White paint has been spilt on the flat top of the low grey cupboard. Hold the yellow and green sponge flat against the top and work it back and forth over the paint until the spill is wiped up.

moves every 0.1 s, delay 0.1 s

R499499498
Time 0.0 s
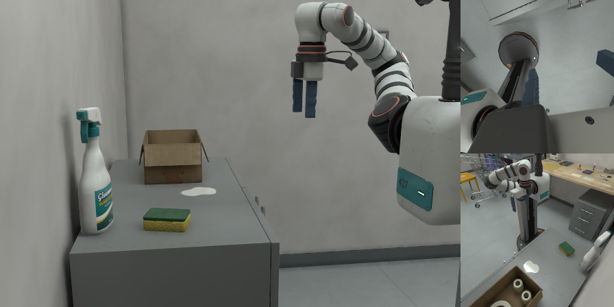C513 R547539512500600500487500599096e602511541

R499496498e499498501
R499489498e499491501
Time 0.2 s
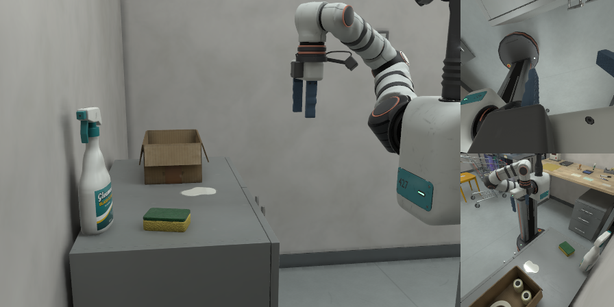C513 R547538512500600500487500599096e602511541

R500482498e500482500
R500477497e508469492
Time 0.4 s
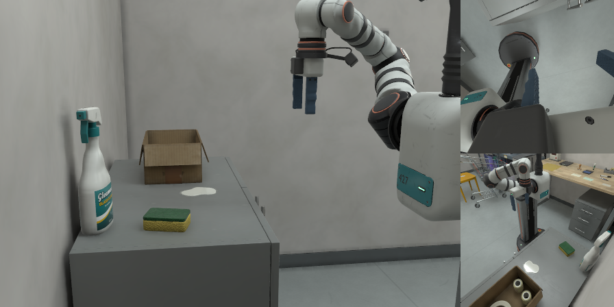C513 R547535512500600500487500599096e602509541

R499476497e508466491
R499480498e495485505
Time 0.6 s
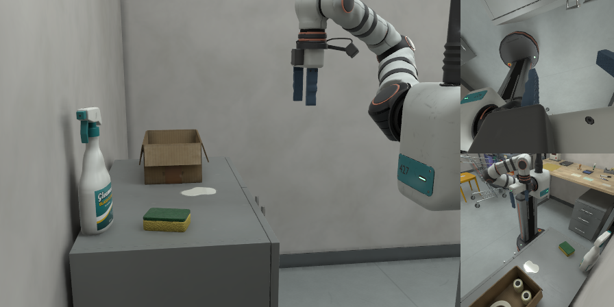C513 R547530512500600500487500599096e604502540

R499488499e487503513
Re491505508
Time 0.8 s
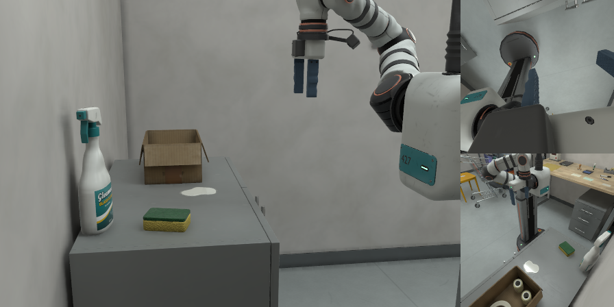C513 R547526512499600500487500599096e604497540

Re497502502
R500499497e499500500
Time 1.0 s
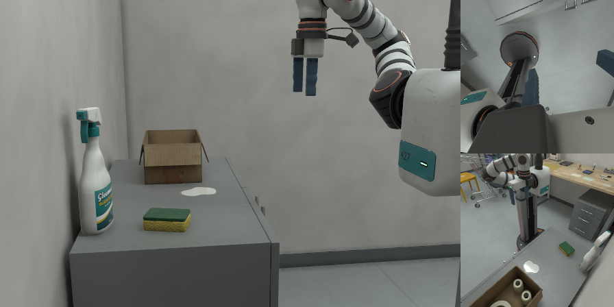C513 R547526513500600500487500599096e602499542

Re499500500
R499499498
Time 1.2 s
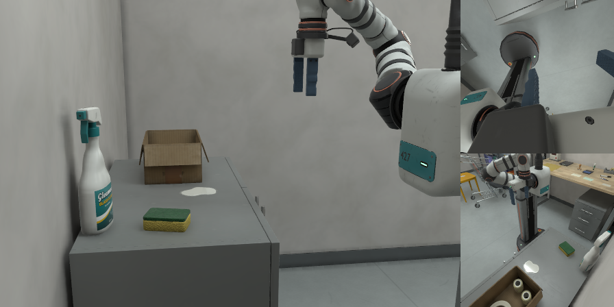C513 R547526512500600500487500599096e602499542

hold
R496499499500500501500
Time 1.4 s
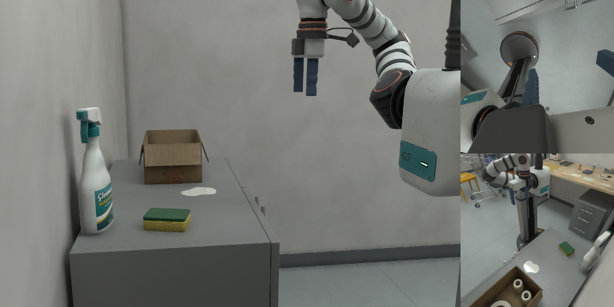C513 R547526512500600500487500599096e602499542

R491498500500499503500
R485497502500498505500
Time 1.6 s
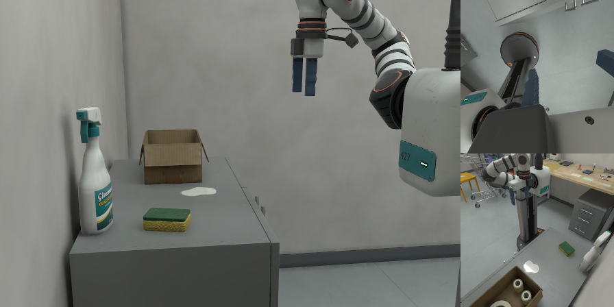C513 R546526512498600500487500599096e601499542

R479496504499498506500
R473496505499497508500
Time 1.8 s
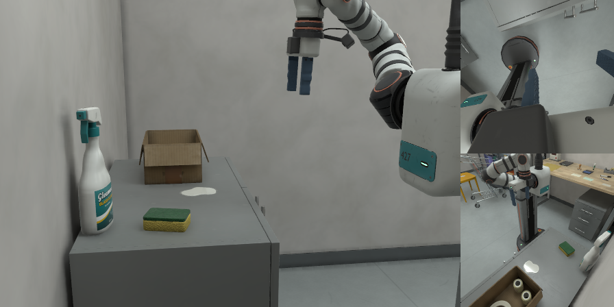C513 R542525513494600499485500599096e599500543

R467496506498497510500
R462495506498498512500e470526511
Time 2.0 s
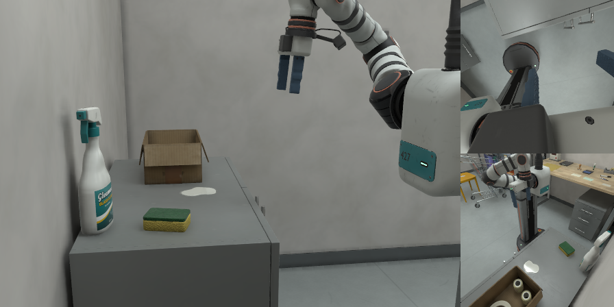C513 R536525515488599498482500598096e596502544

R458495507497499513500e468527508
R454496507497499514500e467528505
